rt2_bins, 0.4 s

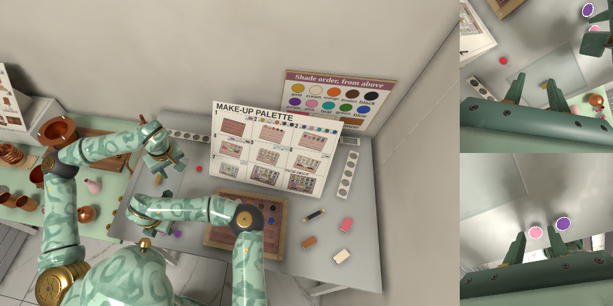R 373 140 28, -1 0 -100, 7 -100 0, 40. L 542 162 144, 0 0 -100, -82 57 0, 40. Base. Camera 240 -207 935, 47 22 -86, 35 -93 -5

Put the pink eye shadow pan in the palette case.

0 128 128 121 126 128 128 217 128 128 128 128 128 128 161 128 128 128
